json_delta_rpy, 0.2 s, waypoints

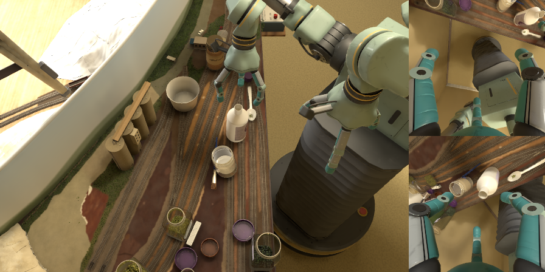R 344 -293 1185, 26 22 -94, -91 39 -16, 96, tips 0 -56 147, 48 28 147, -48 28 147. L 366 -6 1357, 0 0 -100, 0 -100 0, 142, tips 0 82 147, 71 -41 147, -71 -41 147. Camera 801 89 2031, -31 -37 -88, -73 69 -3

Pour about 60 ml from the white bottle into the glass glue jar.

{"right": {"position": {"x": 0.0, "y": 0.8, "z": -11.4}, "rotation": {"roll": 0.2, "pitch": -1.7, "yaw": 6.0}, "grip": 0.68, "thumb": {"thumb_x": 0.0, "thumb_y": 0.0, "thumb_z": 0.3}, "index": {"index_x": 0.3, "index_y": 0.1, "index_z": 0.0}, "middle": {"middle_x": -0.4, "middle_y": 0.1, "middle_z": 0.0}}, "left": {"position": {"x": 0.0, "y": 0.1, "z": 0.0}, "rotation": {"roll": -0.1, "pitch": -0.1, "yaw": 0.0}}}
